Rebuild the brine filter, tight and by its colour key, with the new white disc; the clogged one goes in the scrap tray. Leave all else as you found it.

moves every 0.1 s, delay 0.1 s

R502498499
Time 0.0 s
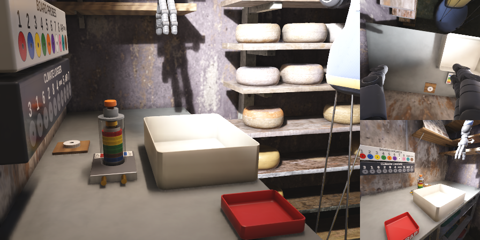C515 R487493567500600499527499404152t500408677i515590678m485590678e575373627

B500500503
B499501512
B498502524
B497503536
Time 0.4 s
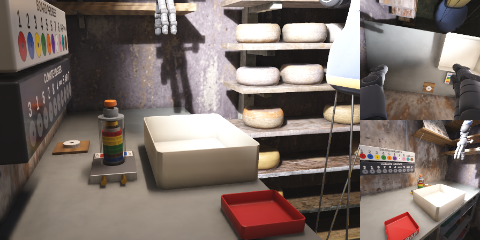C515 R486493563500600499529499404152t500408677i515590678m485590678e573373625

B497503547
B496504557
B495505566
B495506572
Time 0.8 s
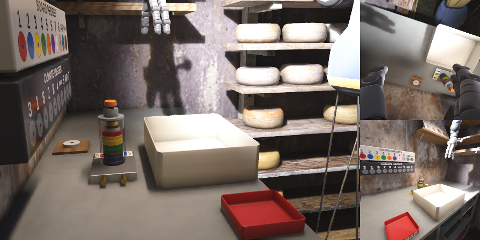C515 R478493534500600499543499410152t500408677i515590678m485590678e557373610

B495506577
B494505579
B494505580
B494506579
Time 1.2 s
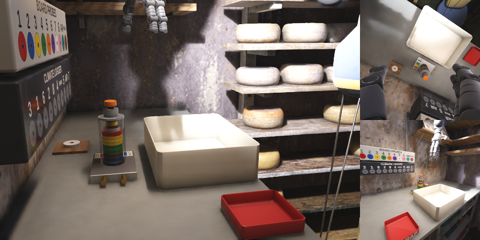C515 R474493488501600500562499422152t500408677i515590678m485590678e534373581

B495506575
B495505569
B495505562
R501499501 B496504553
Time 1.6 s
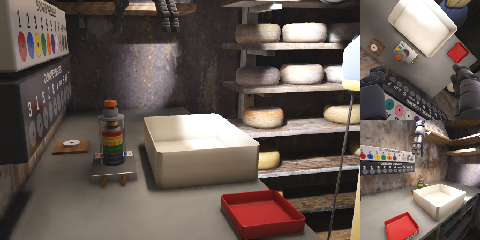C515 R480493445501600500577500437152t500408677i515590678m485590678e518373548

B497503543
B498502531
B499502519
hold
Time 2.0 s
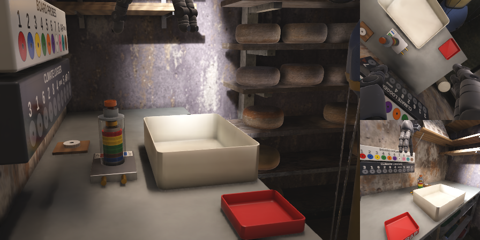C515 R486493423501600500584500446152t500408677i515590678m485590678e513373527

hold
hold
hold
hold
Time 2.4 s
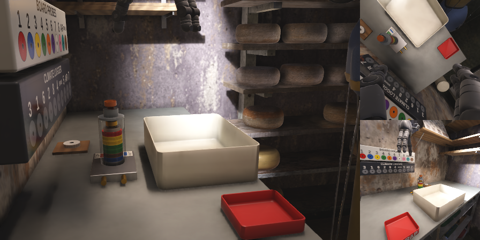C515 R487493422501600500584499446152t500408677i515590678m485590678e512373525

hold
R502501500
R502506501e498510500
R502512501e498517500
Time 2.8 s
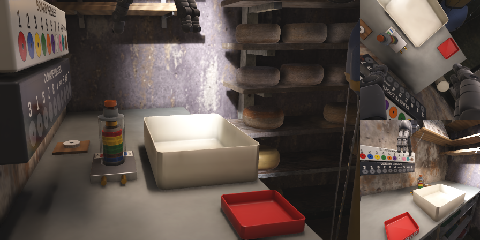C515 R487494422501600500584499446152t500408677i515590678m485590678e512373525

R502519501e498523500
R501523500e497525499
R501524500e497526499
R502522500e497525500
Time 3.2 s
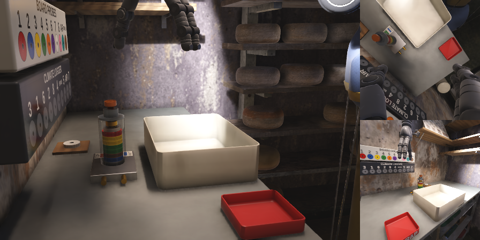C515 R487503422501600500584499446152t500408677i515590678m485590678e512381525

R502520500e497524500
R502518500e498523500
R502517500e499523500
R502519501e498524500
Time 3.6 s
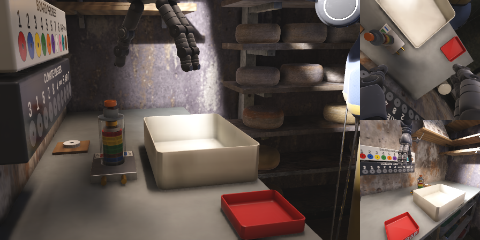C515 R487513422501600500584499446152t500408677i515590678m485590678e511390524

R502520501e498524500
R501520500e498524500
R501519500e498524500
R502518500e498523500
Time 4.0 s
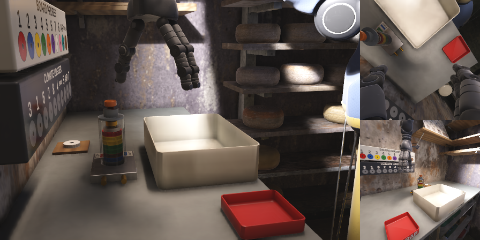C515 R487522422501600500584499446152t500408677i515590678m485590678e512399525

R502518500e498522500
R502515500e499521500
R502510501e501518501
hold
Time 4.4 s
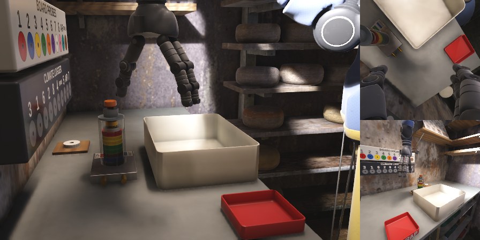C515 R487529422501600500584499446152t500408677i515590678m485590678e512407525

hold
hold
hold
hold
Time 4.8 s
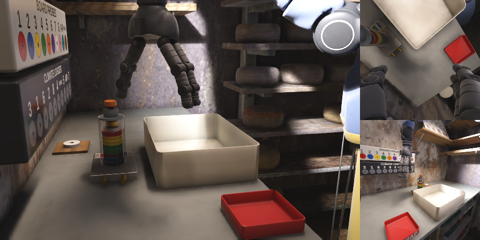C515 R487530422501600500584499446152t500408677i515590678m485590678e512409525

R501499500
hold
Re500505500
R502498500
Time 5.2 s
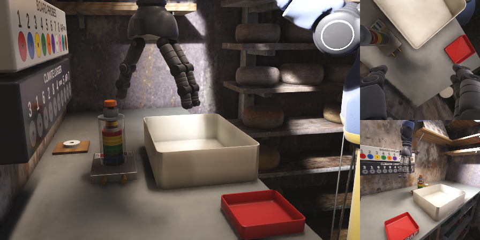C515 R487530422501600500584499446152t500408677i515590678m485590678e512409525

Re502508501
Re503510501
Re505512501
Re505511501
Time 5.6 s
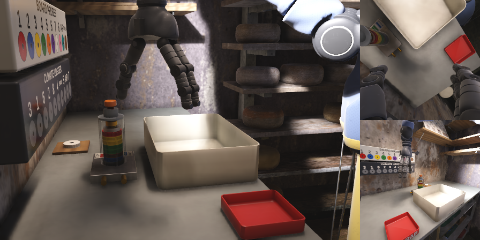C515 R487530422501600500584499446152t500408677i515590678m485590678e514412525

Re505512501
Re506513500
Re507514500
Re507514500
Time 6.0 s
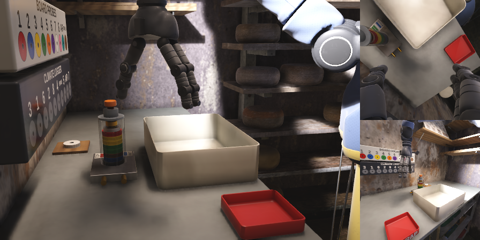C515 R487530422501600499584499446152t500408677i515590678m485590678e517416526

Re507514500
Re507514499
Re507514499
Re507513499
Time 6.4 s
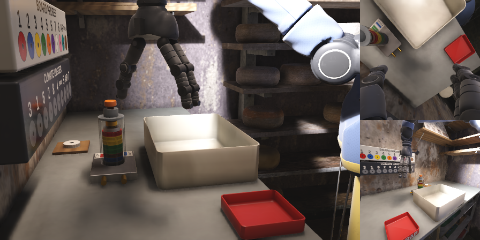C515 R487530422501600499584499446152t500408677i515590678m485590678e521421526

Re507513498
Re507513498
Re506512498
Re504509498
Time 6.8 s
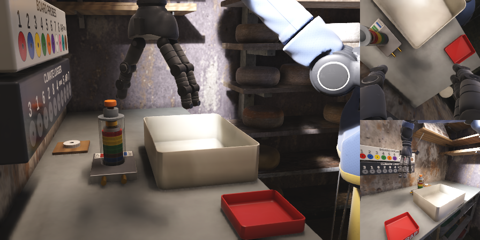C515 R487530422501600499584499446152t500408677i515590678m485590678e525426526

Re503508498
hold
Re500506498
hold
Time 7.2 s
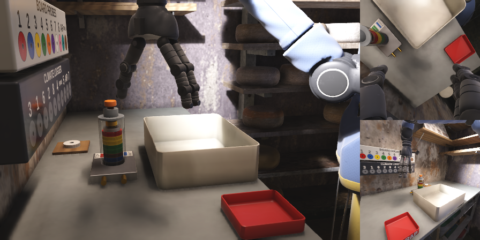C515 R487529422500600500584499446152t500408677i515590678m485590678e527429526

hold
hold
hold
R500500505500506500500t500504500i500496500m500496500
R498500510500514500500t500512500i500488500m500488500
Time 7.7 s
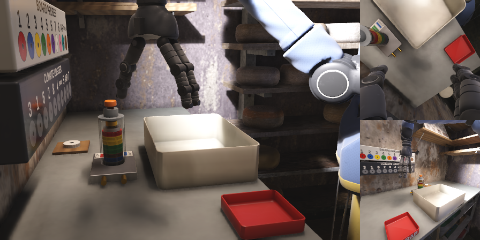C515 R487530422501600500584499446152t500408677i515590678m485590678e527429526

R495499518500526500500e499505513
R492499525500537501500t500510499i500489499m500489499e507500516
R490498531500546501500t500508499i500490499m500490499e504504521
R490498534501550500500t500507500i500489500m500489500e507502521
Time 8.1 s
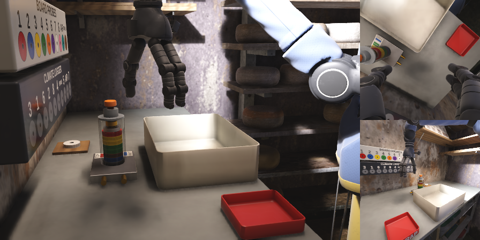C515 R484530429500600499560499420135t500420677i515578678m485578678e528430531

R488499535501551500500t500506500i500488500m500488500e506503521
R488499534501552501500t500506500i500487500m500487500e511498518
R488499534501552501500t500507500i500488500m500488500e509501519
R489499535500552501500t500508500i500488500m500488500e512497517
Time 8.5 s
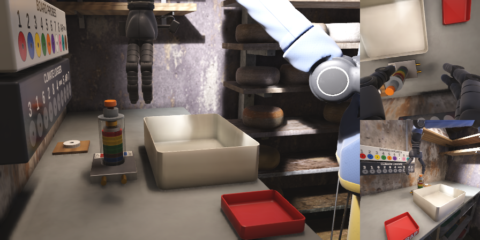C515 R479530443500600500490500401112t500429677i515564678m485564678e532431541

R489499535500552500500t500508500i500488500m500488500e508501519
R488498534500551500500t500509500i500488500m500488500e508500515
R485500531501549500500t500509500i500488500m500488500e506501510
R481500527501545501500t500510500i500488500m500488500e500505507
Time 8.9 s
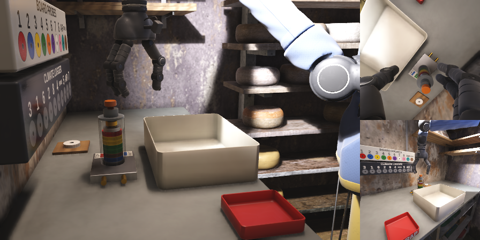C515 R473530458501600499424500435089t500438677i515549678m485549678e537431549

R478500517501535501500t500510500i500488500m500488500e491508502
R476501509501525501500t500510500i500495500m500495500e487508495
R480501503501515501500t500512500i500495500m500495500e488506492
R485501501500510501500t500512500i500497500m500497500e490505492
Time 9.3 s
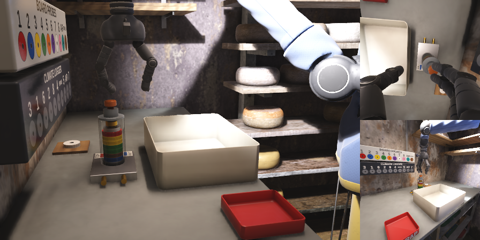C515 R464531466501600500402501483064t500450677i515537678m485537678e535433551

R488499501500508501500t500512500
R488499501500507501500t500507499i500493499m500493499
R488501501500507500500t500503500i500499500m500499500
R489501500500506500500t500507498i500494499m500494499
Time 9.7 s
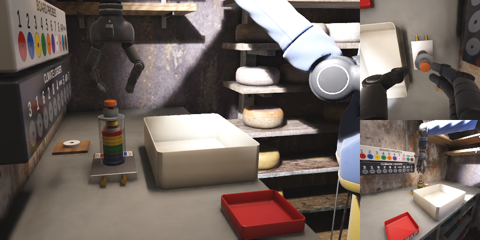C515 R457532466500600500400500496048t500463677i515533678m485533678e533434548

R494500500t500501500i500502500m500502500
R499498500500501501500
Rt500498501
hold
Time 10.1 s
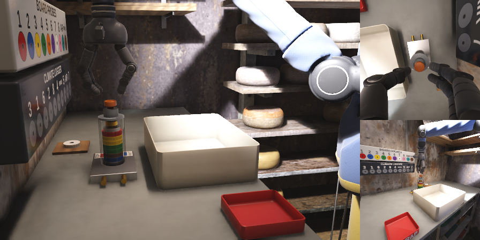C515 R453532466501600500400501502043t500466676i515532678m485532678e531434546

hold
hold
R503498500
R503497500
R503497500
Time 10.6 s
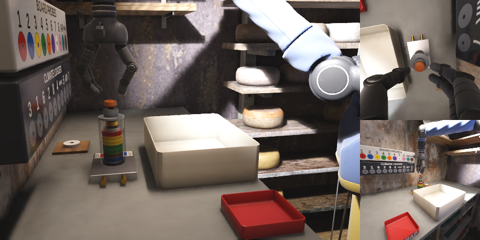C515 R454532466500600500400500502045t500465677i515533678m485533678e531434546

hold
hold
hold
R502507500
